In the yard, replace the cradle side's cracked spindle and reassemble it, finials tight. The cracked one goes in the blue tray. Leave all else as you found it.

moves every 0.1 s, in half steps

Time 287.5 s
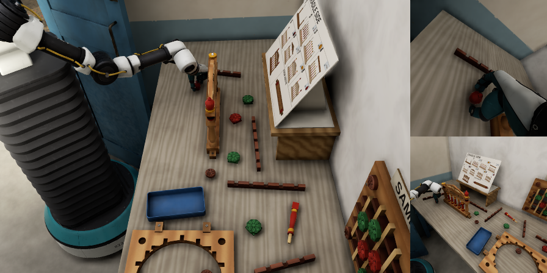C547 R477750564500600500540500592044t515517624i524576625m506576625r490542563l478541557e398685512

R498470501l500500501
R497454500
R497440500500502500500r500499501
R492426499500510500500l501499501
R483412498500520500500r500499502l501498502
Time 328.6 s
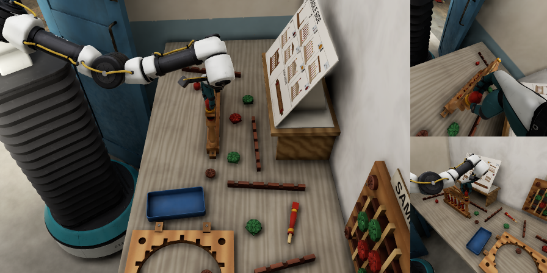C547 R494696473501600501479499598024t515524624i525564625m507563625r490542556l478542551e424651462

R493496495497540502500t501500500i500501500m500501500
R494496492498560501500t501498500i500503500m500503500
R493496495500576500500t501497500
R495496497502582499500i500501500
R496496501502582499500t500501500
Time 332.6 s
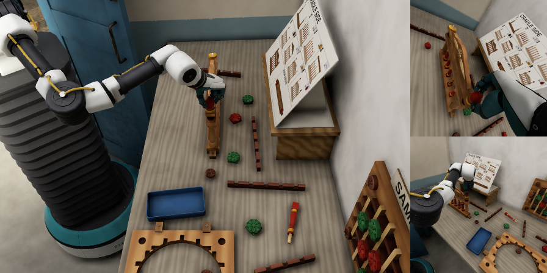C547 R493696472500600499567501574024t516526624i524566625m506565625r490541558l479540552e401652428

R496496498500422500500
R496496498500418500500
R496496498501418502500r499501499l500501499
R496496498501424502500
R496496498498432501500
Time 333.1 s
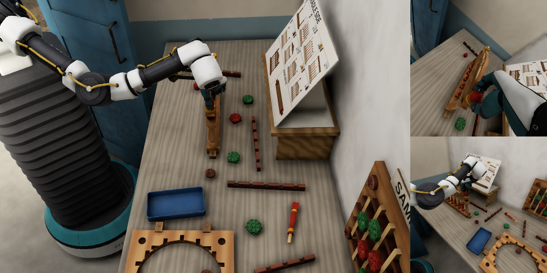C547 R494696472501600501505499600024t516526624i524566625m506565625r490542556l478542551e415657448

R495498497498436501500
R493496501498452501500
R493496501498474501500
hold
Rt499508498m500495498r500501500
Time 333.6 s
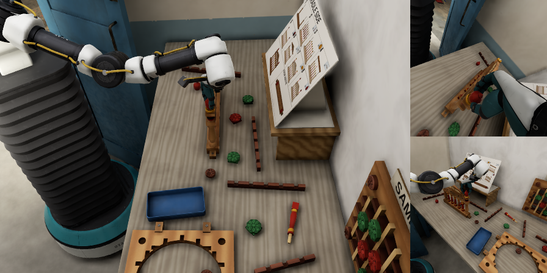C547 R493696472500600501477500597024t516526624i524566625m506565625r490542556l478542551e424651462

Rt500509498m500494498
R494496502500500500500
hold
hold
hold
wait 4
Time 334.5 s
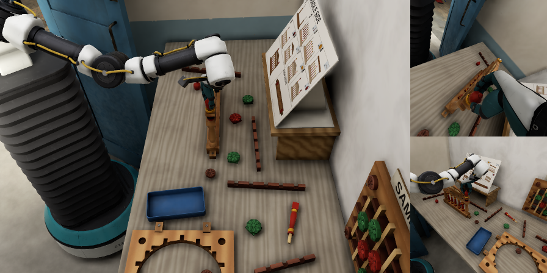C547 R493696472500600501477500597024t516526624i524566625m506565625r490543556l478542551e424651463

R494496499498520501500t500508498i499494498
R495496497498542501500t500504499i500497499m500498499
R495496494499562498500t501500500i500501500m500501500
R496496495499576498500t501498500i500503500m500503500
R495496497502582499500m500501500
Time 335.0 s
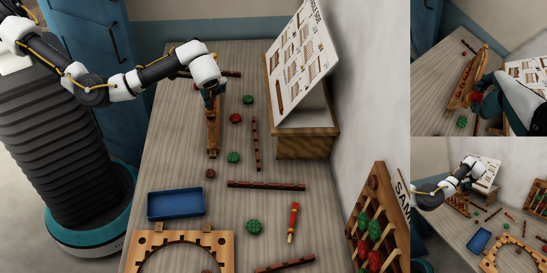C547 R493696472500600499523501597029t516525624i524569625m506569626r490543556l478542551e414657446

R497496500502582499500
R497496502502580499500t499500500
R497496502502578499500
R497496502502576499500i499498500m500498499
R498494501500576497500
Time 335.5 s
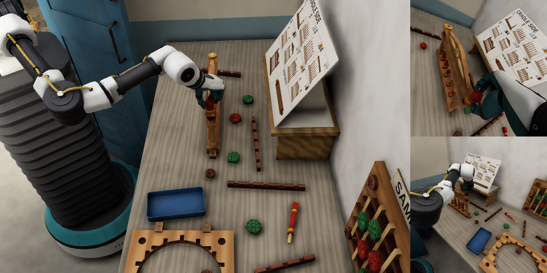C547 R493696472499600500580501560030t515524624i524569625m506569625r490543556l478542551e401650427

R498496504500578497500t501500500m500497499
R500496503500584500500i500498500
R498498501500592500500
R500496500499602498500i500498499
R498496501499612498500
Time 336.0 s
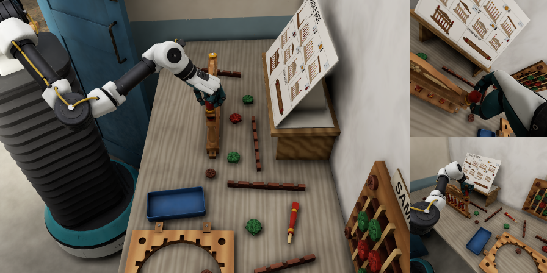C547 R493695471500600500599500483028t516524624i524568625m506566625r490543556l478542551e399666436

R498498504500616500500m500501500
R498498504498616501500t500501500
R498498507498618501500i500501501
R499498506498616501500
R498498504498584501500t501503500
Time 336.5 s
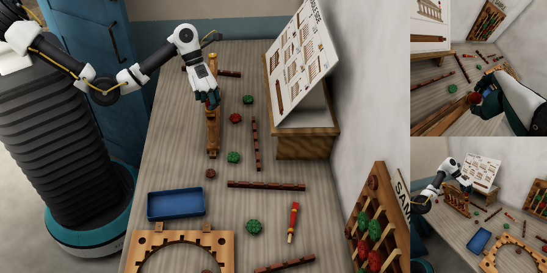C547 R493695472501600501537500407030t515523624i524568625m506567625r490543556l478542551e409679475

R497496502497538502500
Rt501503500
hold
R497496500500500500500
Rt499501500i500495500m500496501r500497510l501497509
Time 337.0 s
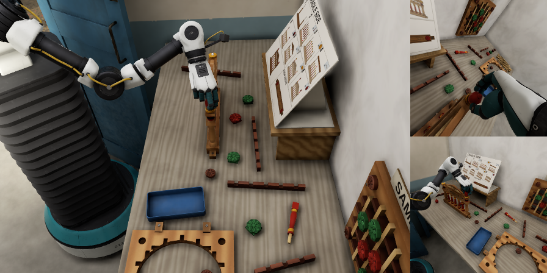C547 R493695472500600500529500404029t516523625i524568625m506567625r490543556l478542551e412677480

R498496501500498500500
R498496501500490500500i500495500m500496500
R497498500500476500500t500502500i500499500m500499500
R496498501500456500500t500507499i500498499m500498499l500501500
R496496501500424500500t500512497i499496498m500496498r500500497l500500498
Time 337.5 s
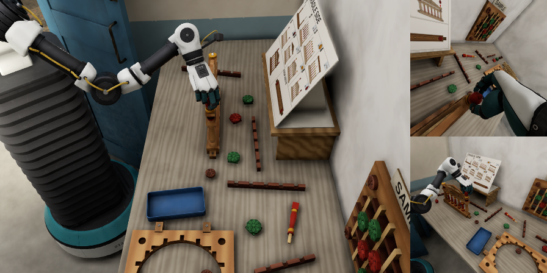C547 R494695472500600500551500414026t516523625i524565626m506564626r490540566l479539559e410679476

R497496500500398500500t500514497i499494498m500495498l501500497
R497496500500386500500l501501497
R497494500500382500500r500500497l501501497
R496496501501382502500
R494496502503386500500t498512497r500500497l500500498
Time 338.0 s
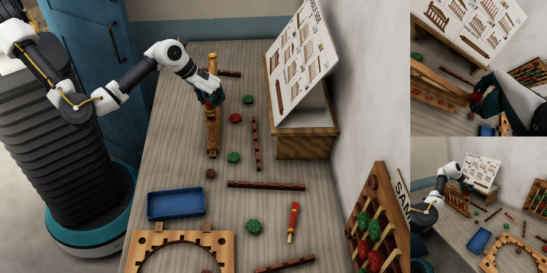C547 R494696472500600499600500497024t517525624i524565625m506564625r490540561l479540555e399670441

R494496502503402500500r500501497l500500498
R496496501503416500500
R496496501501424502500t498509498i499491498m500493497r500501497l500501498
R497496500501426502500
R497496500501426502500
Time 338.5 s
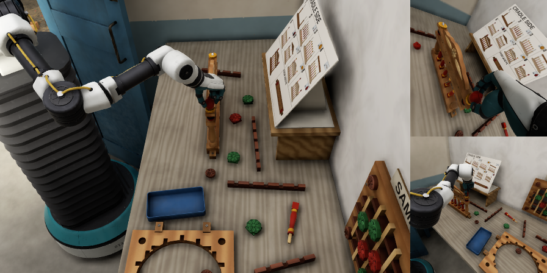C547 R493695472500600499576501565024t516526624i524566626m506565625r490541557l478541552e400650427

R496496498500426500500r500501499l500501499
R495496497500422500500
R495496497500418500500
R496498498501416502500r500501499l500500499
R494498499500424503500
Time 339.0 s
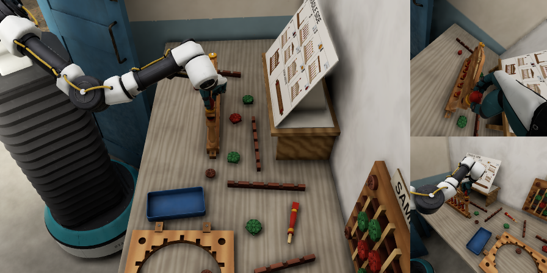C547 R494695472501600501516499599024t516526624i524566626m506565625r490542556l478542551e412657443

R494496499498432501500
R495498497498436501500
R493496498498450501500
R493496501
R493496498498494501500
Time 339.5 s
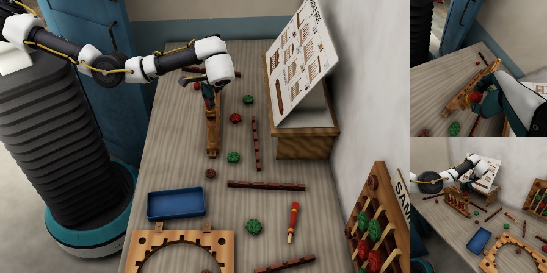C547 R493695472500600500477500597024t515526624i524566626m506565625r490543556l478541551e424651462

R493496498
hold
R494496502500500500500
hold
Rt501510498
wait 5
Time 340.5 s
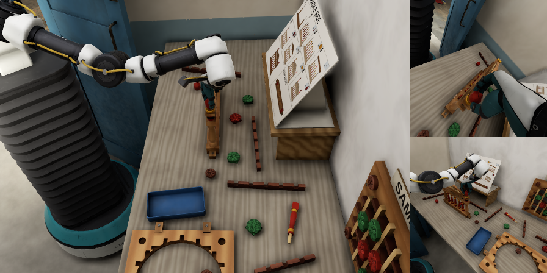C547 R493695472500600501477499597024t515526624i524565626m506565625r490543556l478541551e425650463

R494496499497520500500t501509498i498493498m500494498
R495496497497542500500t501504499i499497499m500497499
R495496494499562498500t500499500i500501500m500501500
R496496495502574499500t500497500i500503500m500503500
R495496497502582499500t500496500i500503500m500503500
